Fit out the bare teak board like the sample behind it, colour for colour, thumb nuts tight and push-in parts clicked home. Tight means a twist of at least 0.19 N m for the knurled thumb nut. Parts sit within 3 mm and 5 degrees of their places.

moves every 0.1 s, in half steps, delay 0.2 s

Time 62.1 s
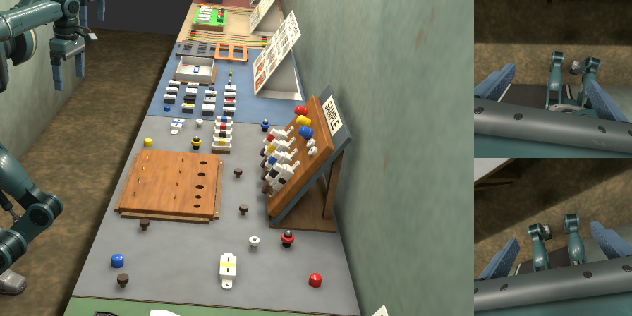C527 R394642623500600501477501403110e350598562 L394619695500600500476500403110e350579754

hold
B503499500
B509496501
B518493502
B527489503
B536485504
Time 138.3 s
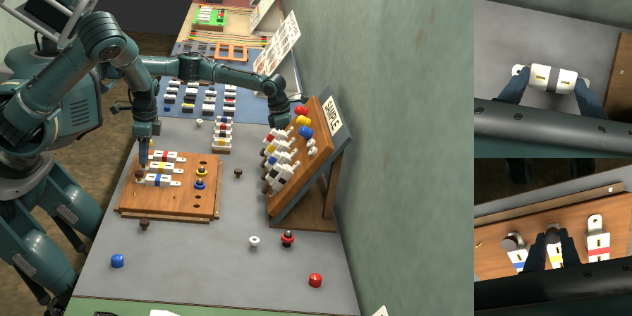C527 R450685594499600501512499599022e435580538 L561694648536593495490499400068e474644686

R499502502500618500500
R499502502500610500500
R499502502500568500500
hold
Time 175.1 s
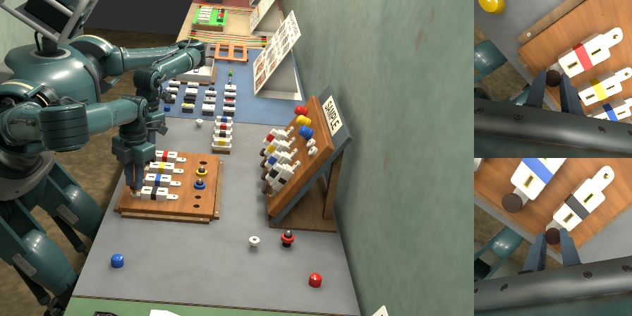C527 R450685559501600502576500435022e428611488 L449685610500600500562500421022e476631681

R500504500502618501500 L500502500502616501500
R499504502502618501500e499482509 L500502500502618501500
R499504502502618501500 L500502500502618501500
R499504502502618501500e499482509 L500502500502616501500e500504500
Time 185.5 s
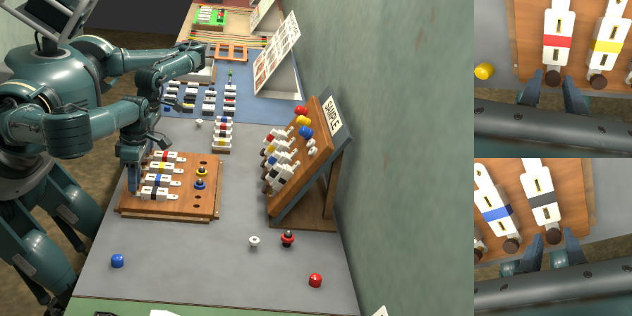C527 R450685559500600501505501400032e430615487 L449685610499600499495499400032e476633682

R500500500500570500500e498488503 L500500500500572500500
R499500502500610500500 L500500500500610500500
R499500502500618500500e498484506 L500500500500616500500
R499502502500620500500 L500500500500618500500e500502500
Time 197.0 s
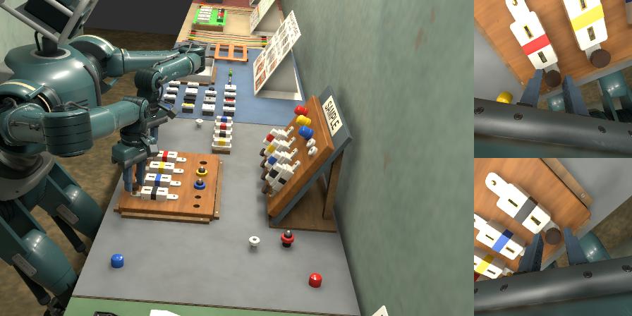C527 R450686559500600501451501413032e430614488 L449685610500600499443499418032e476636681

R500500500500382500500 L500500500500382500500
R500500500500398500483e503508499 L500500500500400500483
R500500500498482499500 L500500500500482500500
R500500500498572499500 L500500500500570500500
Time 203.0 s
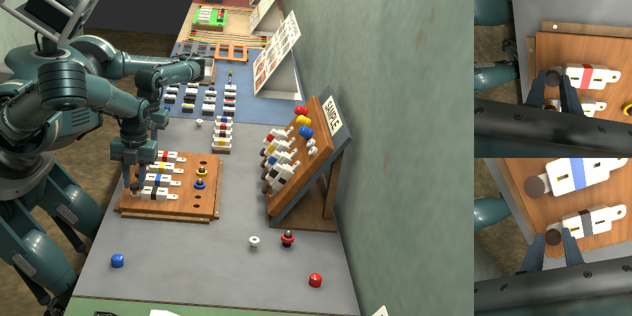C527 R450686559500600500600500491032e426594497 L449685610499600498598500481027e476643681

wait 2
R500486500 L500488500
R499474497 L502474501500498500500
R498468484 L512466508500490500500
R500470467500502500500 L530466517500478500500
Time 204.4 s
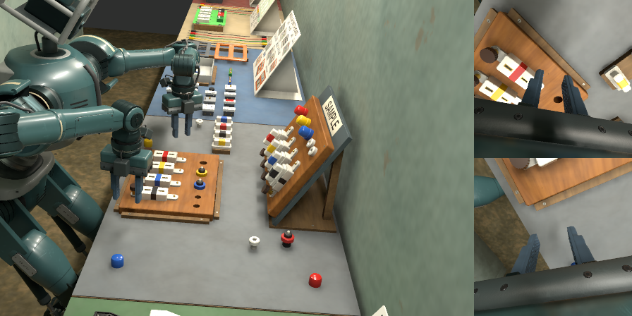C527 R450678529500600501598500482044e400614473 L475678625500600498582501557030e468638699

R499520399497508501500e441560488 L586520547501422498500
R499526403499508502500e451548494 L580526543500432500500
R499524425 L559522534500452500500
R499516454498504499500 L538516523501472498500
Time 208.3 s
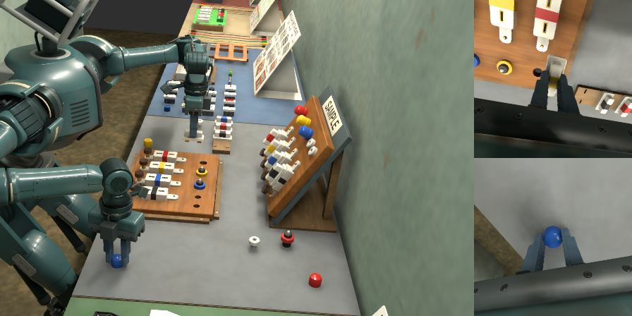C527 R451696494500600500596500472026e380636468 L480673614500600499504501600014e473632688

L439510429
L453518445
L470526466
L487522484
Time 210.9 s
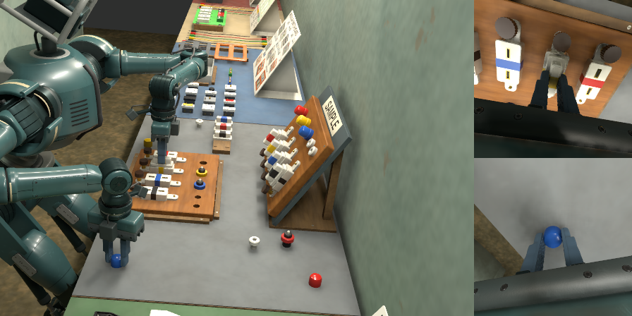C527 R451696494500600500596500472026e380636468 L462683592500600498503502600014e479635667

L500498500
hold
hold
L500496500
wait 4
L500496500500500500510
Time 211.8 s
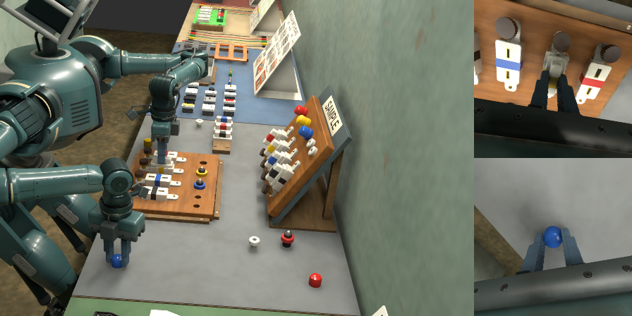C527 R451696494500600500596500472026e380636468 L462683593499600499503502600014e479635667

hold
hold
hold
R503494507 L500494500
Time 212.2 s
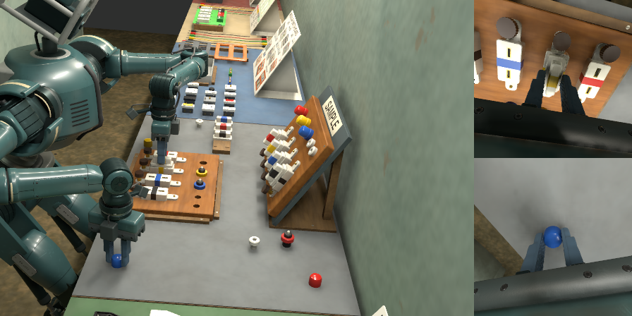C527 R451696494500600500596500472026e380636468 L462683592499600498503502600024e479634667

R510484518500498500500 L500480500
R521470540500494500500 L501468503500498500500
R533460562500490500500 L502460504500496500500
R540454577500486500500 L512466518500482500500
R542452582500484500500 L525482535500458500500
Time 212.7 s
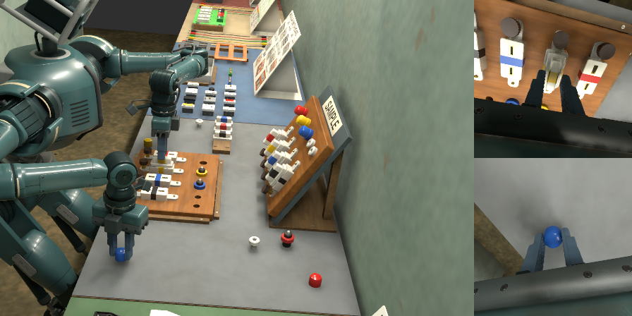C527 R453692499500600500597500474026e385633468 L462679593499600499503501600024e479632667

R542452585500484500500 L535494552500434500506e489490560
R542454585500484500500 L542500564500412500500e484494571
R543454583501484498500 L545502570500400500500e479496575
R543454583501484498500 L546502571500396500500e475496574
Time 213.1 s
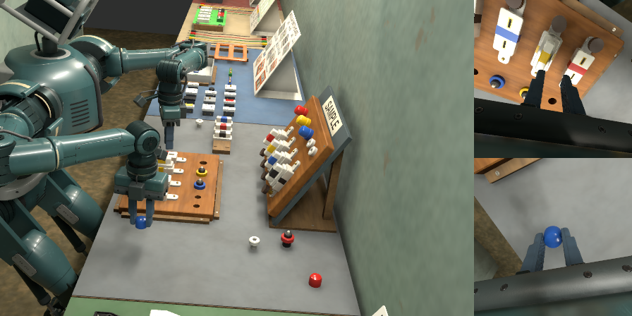C527 R462682517500600500599500486026e402621472 L467674600500600499473501596030e477629674

R545460585500482500500 L548500570500394500500
R545474585500482500500 L548500570500394500500
R543488583503484499500 L546500571500394500500
R542500582503484499500 L546500571502396501500
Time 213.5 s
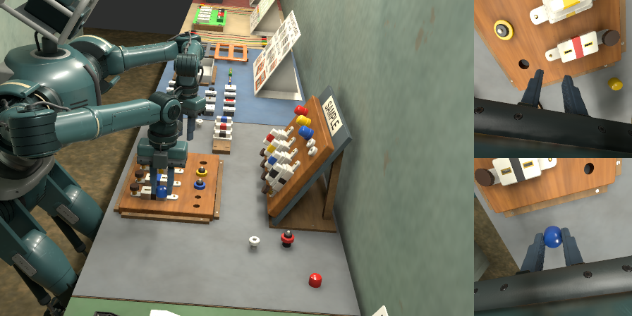C527 R472672536500600499600500499026e420611482 L477674615500600499413501549030e472629691

R543514583500482500500 L548500570502394501500e469496551
R543530583500482500500 L548502570500394500500e469494544
R543540583501484498500 L546508571500396500500
R543546581501486498500 L546518571500396500500
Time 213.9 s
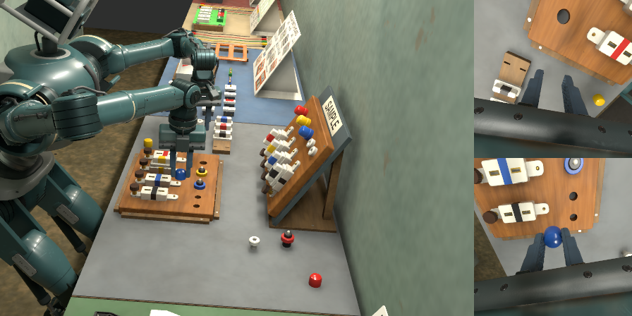C527 R481672555500600500599500512026e435608496 L488674631500600499405500470030e465629703

R535540566501490498500 L546528568500398500500
R525528545501494498500 L544536567500406500500
R513516523500496500500 L538534556500424500500
R506506509 L527526539501450498500e487502513
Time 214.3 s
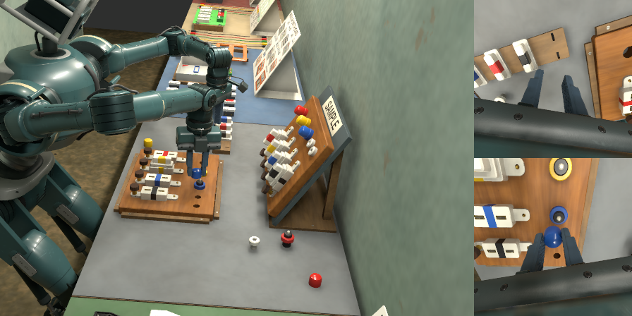C527 R490681573500600500597500523026e448612511 L498678647500600499455499411030e459631711

Re499494502 L516514523503472499500
hold
L500500500
hold
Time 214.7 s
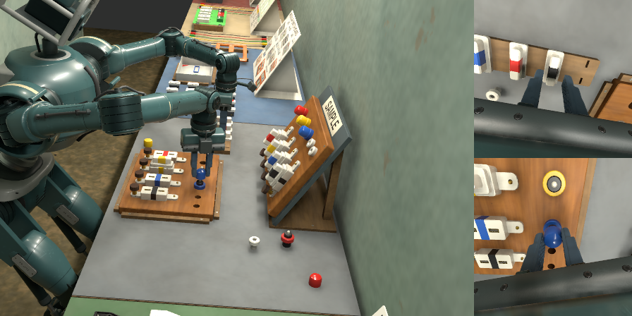C527 R492683576500600500597500524026e450613514 L504684656500600500496500400030e456632714

hold
R498504499 L500520500
R499510497501500498500 L499538497498502499500
R499520497 L499534497
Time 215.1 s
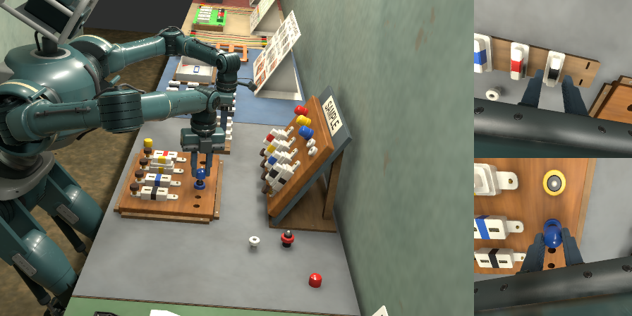C527 R491683576500600500597500524026e450613514 L504684656500600500497500400030e456632714

R498526499 L500520500
R500520500
L500502500
hold
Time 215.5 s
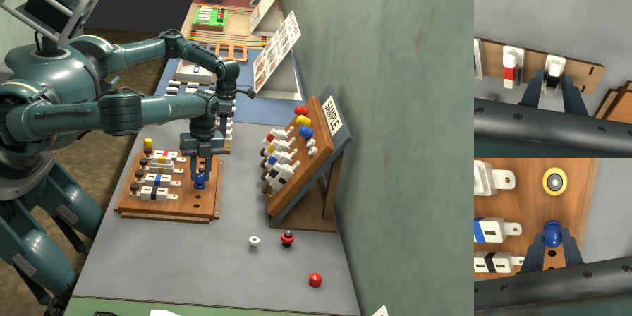C527 R491687576500600501597499524026e451614513 L504690656501600499496499400030e456635714

hold
R500510500 L500500500500500500470
R500522500
R500528500
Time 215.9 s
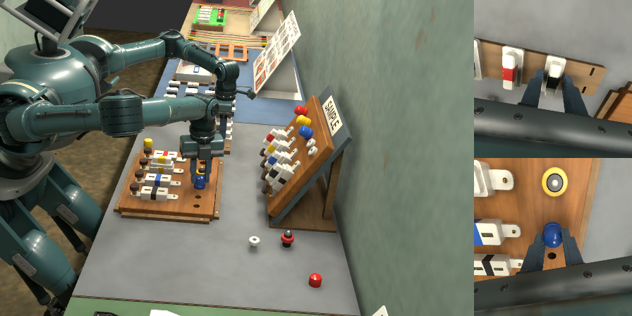C527 R491688576500600501597499524026e451615514 L504691656501600499496499400029e456635714

R498534499
R500534500
R500532500
R500520500
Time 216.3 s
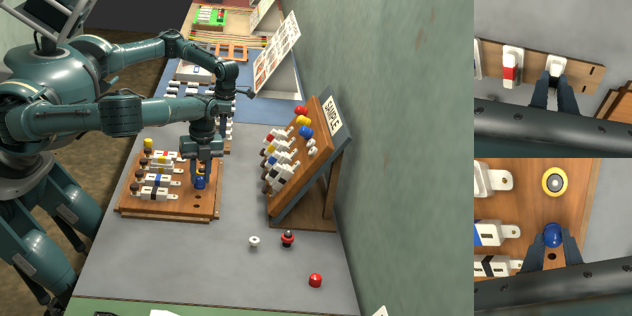C527 R491688576501600501597499524026e451615514 L504690656501600499496499400014e456635714

R500508500
R500502500
R500498500
hold
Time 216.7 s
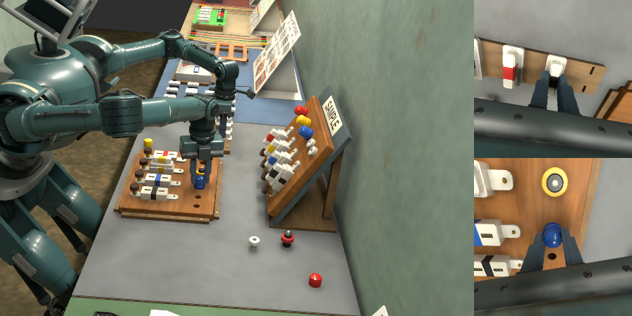C527 R491688576501600501597499524026e451615514 L504690656501600499496499400014e456635714

hold
R500498500500500500510
hold
hold
hold
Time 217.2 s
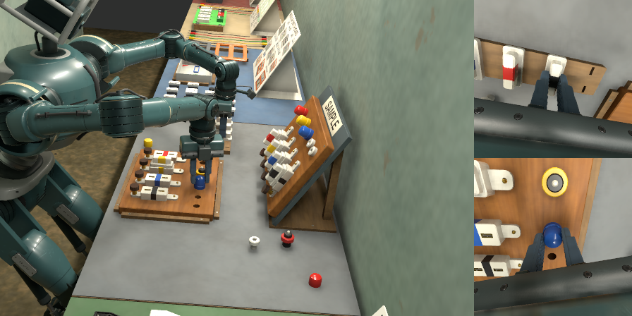C527 R491688576501600501597499524032e451615514 L504690656501600499496499400014e456635714

R500492500 L500494500
R500476500 L500476500
R499456494500492500500 L499454497
R497438483500478500500 L499436494
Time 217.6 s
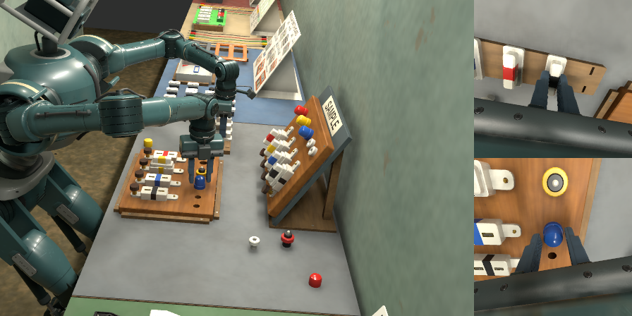C527 R491687576501600501597499524036e451615513 L504690656501600499496499400014e456635714

R495432463499452502500 L490430479
R490436443499424502500 L479430452
R487454429500406500500 L469446427
R487478425500398500500 L460470411
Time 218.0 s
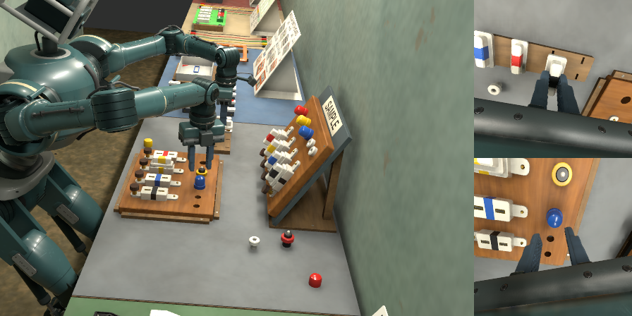C527 R491675572500600500591500542036e447610510 L503678654501600499496499400014e456631713

R488494423499394502500 L457490405
R488498423499394502500e462520449 L457498402
R487500422500394500500e458518451 L457500402e537484440
R486500424500394500500e457520453 L457500402e534482434
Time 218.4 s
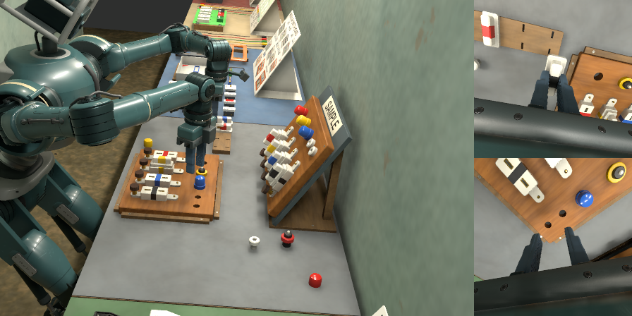C527 R488668555500600501537499593036e439613497 L495670636501600500496500400014e464627704

R487502425500392500500e459522456 L457500402e532486425
R487502425500392500500e459522461 L458500403e530488422
R486500424500394500500 L458500403e525488418
R488500423500394500500 L457500402e519486412
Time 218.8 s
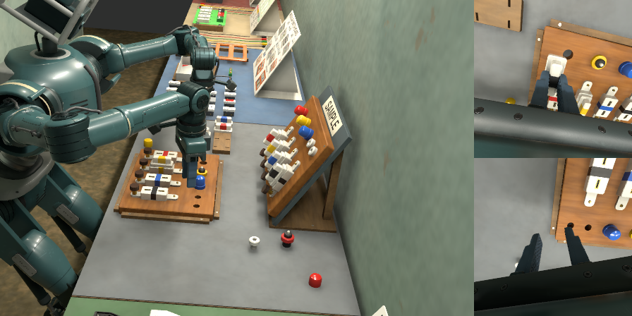C527 R486668538500600501458500591036e430618486 L485670614500600499496499400014e472623688

R488500423500392500500 L457500402
R486500424498392499500 L458500403
R487500425498394499500 L458504403
R487502425499394502500 L457514402
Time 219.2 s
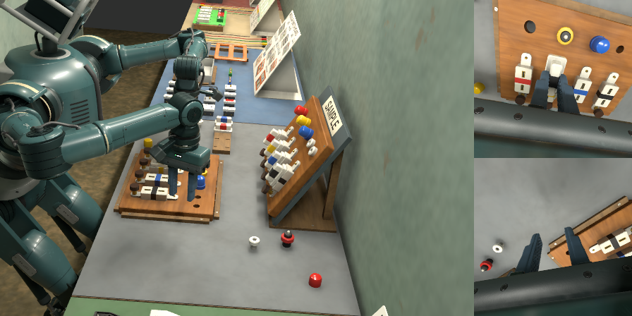C527 R483668521500600501405500532036e420622479 L476670592500600499496499400014e477620668

R488506427499402502500e465508484 L457526405
R490510438500414500500 L458536408
R493512457500438500500 L465534422
R497514476500468500500 L479524445
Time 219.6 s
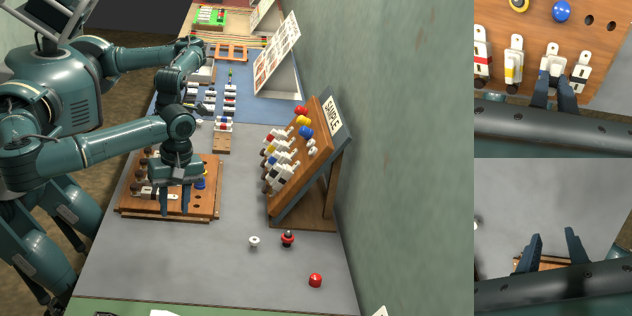C527 R480669504500600500410500456036e412626474 L466673571500600499496499400014e476621646

R501508491498488499500 L488514471
R500502500 L495506489497500501500
hold
hold
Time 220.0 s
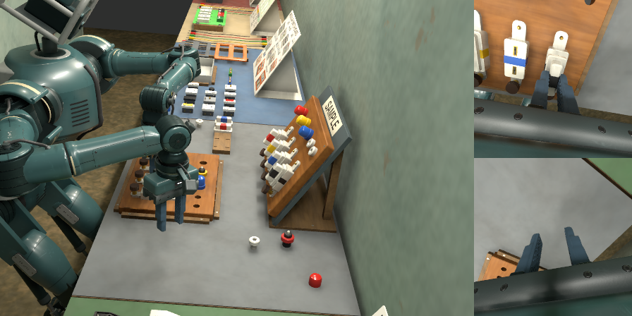C527 R480671497501600500428501431036e409628472 L460678558499600499496499400014e474624633

L500498500
L500502500e498492499
L500506500501500498500
L502512501
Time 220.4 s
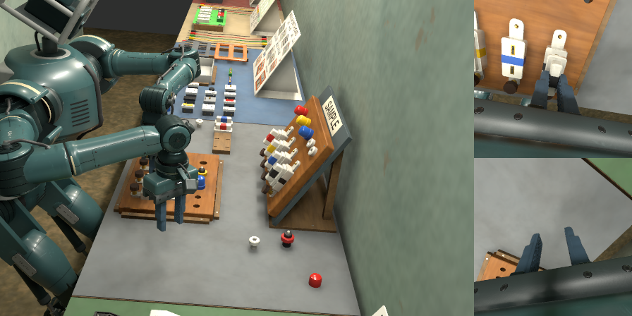C527 R479671497500600500428500431036e409628472 L460679558499600498496498400014e474624633

L500516500
L500514500
hold
hold
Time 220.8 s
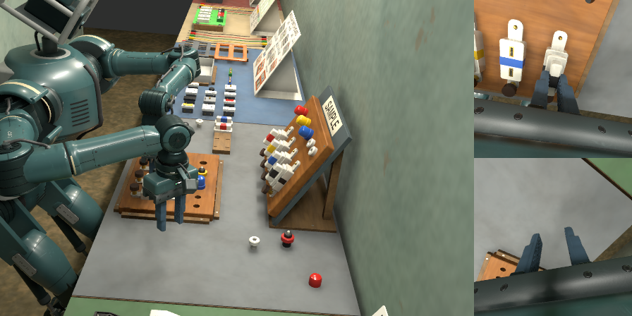C527 R479671498501600500428500431036e409628472 L460681558500600499496499400014e474624633

hold
L500518500
L500532500
L500534500
L500532500
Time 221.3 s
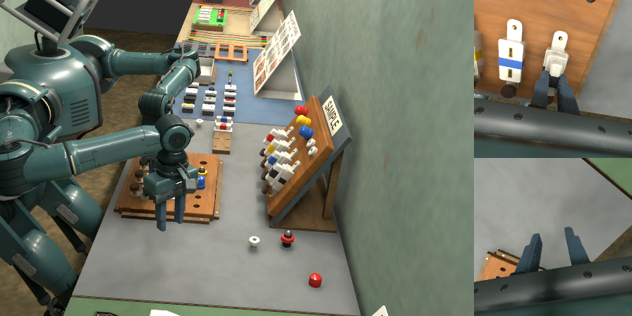C527 R479671498501600500428500431036e409628472 L460682558500600498496498400014e474625633

L500534500
L500532500
L500520500
L500508500
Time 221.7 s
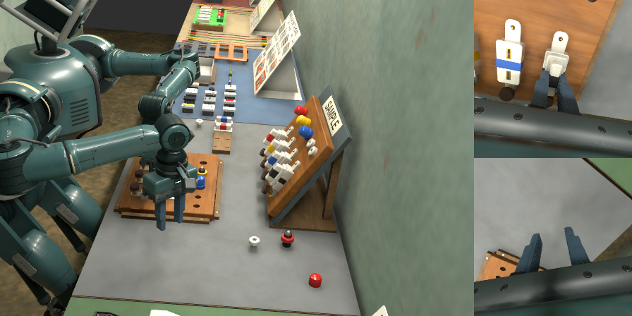C527 R479671498501600500428500431036e409627472 L460683558500600498496498400014e474626633

L500502500
L500498500
L500496500
hold
hold
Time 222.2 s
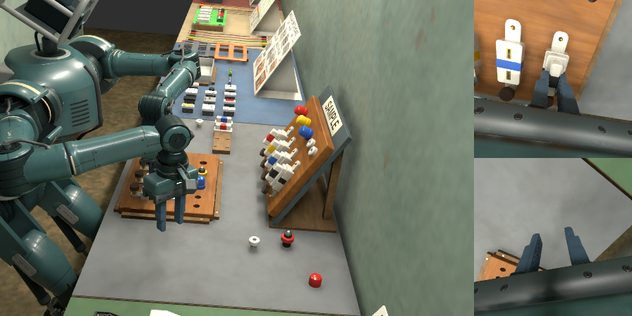C527 R479671497500600500428500431036e409628472 L460683558500600498496498400014e474626633

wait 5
L500496500500500500510
hold
hold
hold
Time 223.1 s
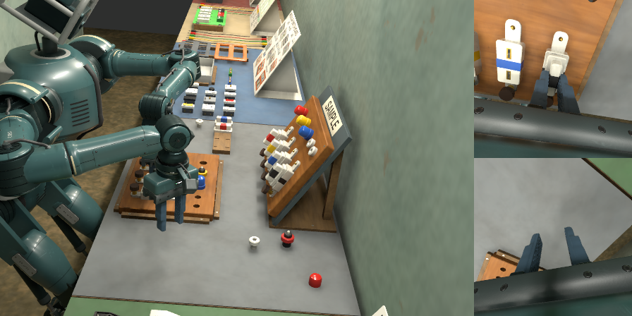C527 R479671498500600500428500431036e409628472 L461683557500600498496498400019e474626633

L500492500
L499476502
L501458510
L505444525
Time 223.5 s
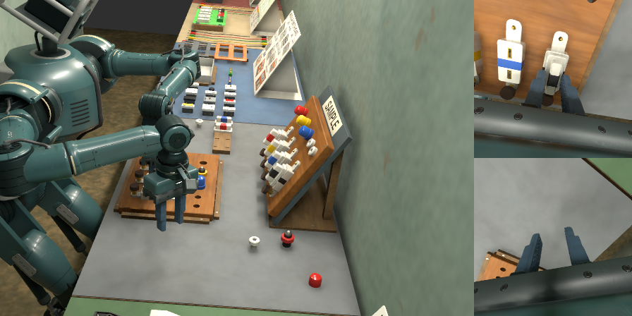C527 R479671498500600500428500431036e409628472 L461682558500600499496499400024e474625633

L509444552
L512456580e513474578
L517474598e514484595
L517490605e511496603
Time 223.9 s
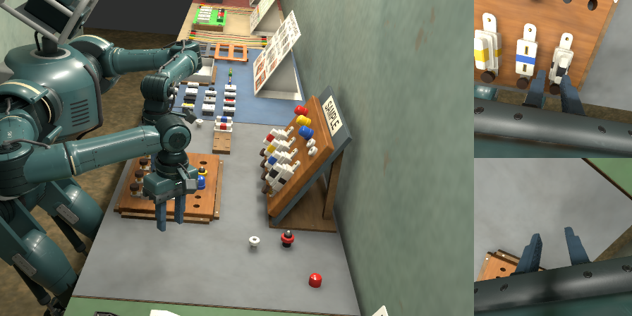C527 R479671497501600500428500431036e409628472 L462671564500600498496498400024e475620639

L517500609
L517502609
L520502609
L520502609
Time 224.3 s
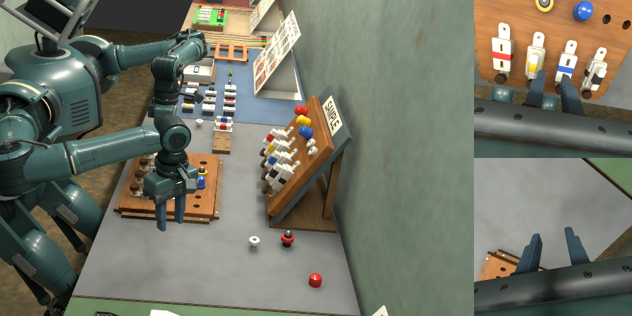C527 R479671498501600500428500431036e409628472 L465668586501600498496498400024e477618662

L517506602
L514512588502500501500
L511514563
L507512533502500501500
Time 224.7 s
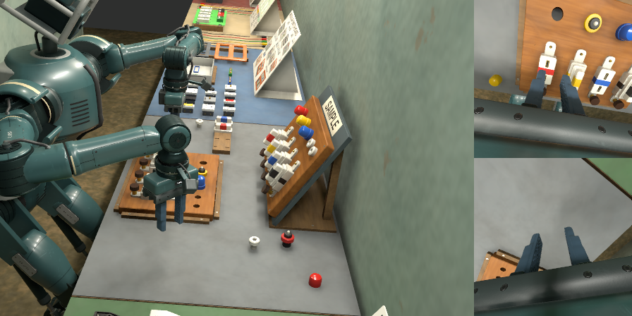C527 R479671498501600500428500431036e409628472 L469668610501600498496498400024e473622686

L501508513
hold
L500502500
hold
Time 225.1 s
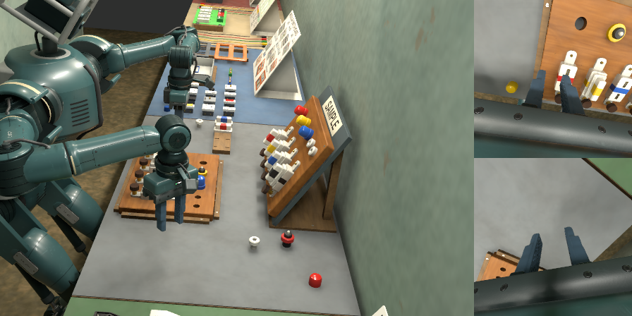C527 R479671498500600500428500431036e409628472 L471671619500600499496499400024e469625694

hold
B500499502
B500494509
B501488519
B502481528
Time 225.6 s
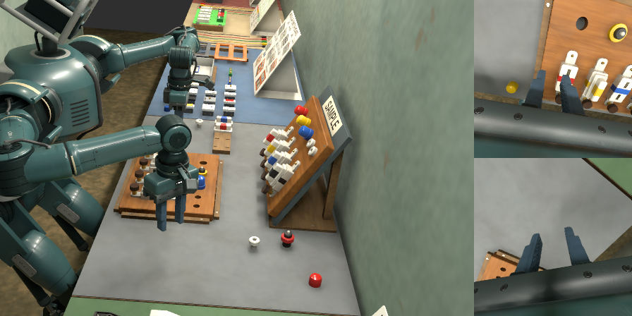C527 R480671498500600500428500430036e409628472 L471671619500600499497499400024e469625694

B502476536
B503472543
B504468548
B504466550
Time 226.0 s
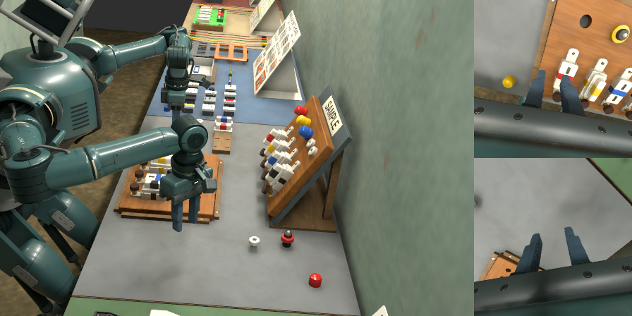C527 R489671499500600500435500424036e419628468 L468671618500600499506499400024e461625694

B504466551
B504468550
B504470547
B503473542
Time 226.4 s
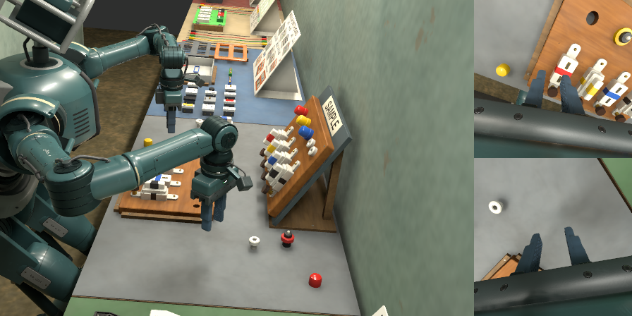C527 R504671502500600500448500415036e439628460 L465671617501600499521499402024e446625690

B502476536
B502482528
B501488519
B501494509
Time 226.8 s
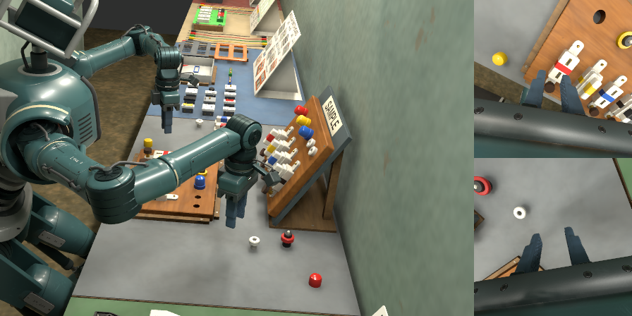C527 R515671506500600500459500409036e457628457 L462671616501600499533499406024e434625686

hold
hold
hold
hold
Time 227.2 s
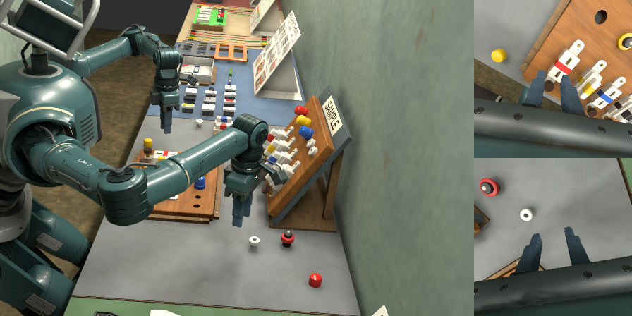C527 R518671507500600500461500408036e463628456 L462671615501600499536499407024e431625684

hold
R507500507500490500506 L508488513500502500506
R515504514500480500500 L522476529500504500500
R528516523500472500500 L539472550500508500500
R537532531500466500500 L554474567500514500500
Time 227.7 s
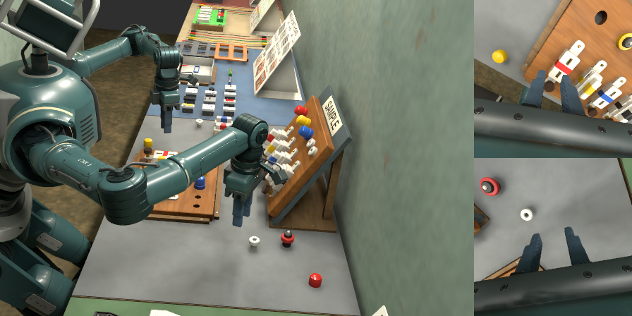C527 R518671508501600500464500407040e463627457 L463670616501600499535499406028e431625685

R537548534500466500500 L562486577500516500500
R532556528500468500500 L564496581500518500500
R521546516500478500500 L565500579501518498500
R508528505500490500500 L564500581501518498500
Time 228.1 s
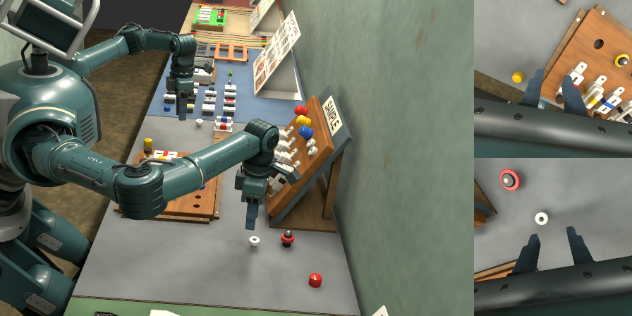C527 R525678514500600500487500401042e469629463 L474665630500600499526499404030e427626688

R502512501 L564500581501520498500e505496496
L565504579501520498500
R500500500 L565514579501520498500
L564530578502518501500
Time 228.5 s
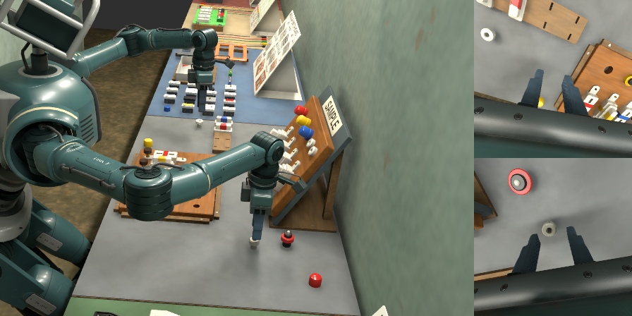C527 R528685516500600500497500400042e472631466 L488665648501600499512499401030e426627688

L558548569503514499500
L548560558501510498500
L530562534501506498500
L515556514501504498500
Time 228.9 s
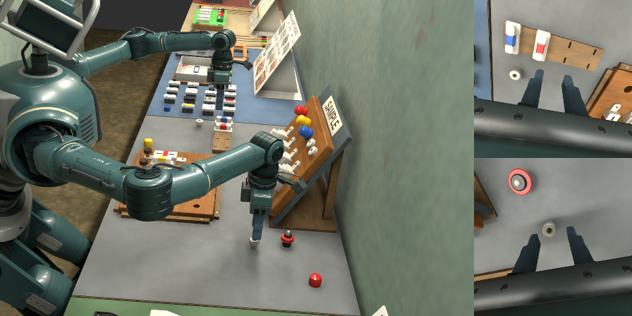C527 R528685516500600500497500400042e472631466 L502671665500600499499499400030e430630685

L505540503
L503524499
L501510498
hold
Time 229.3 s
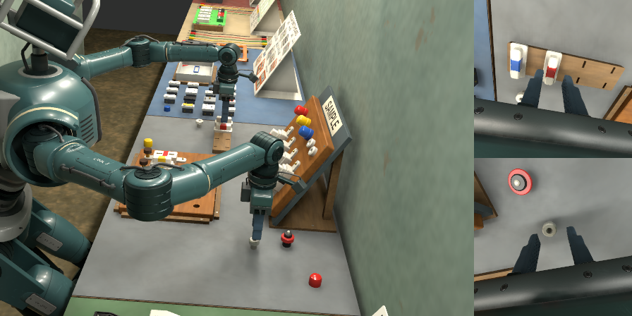C527 R528685516500600500497500400042e472631466 L506683670501600499496499400030e432635685

hold
R498512506500498500500 L496522502502498501500
R498526511 L494540506e491510506
R499532509501498498500 L497536505
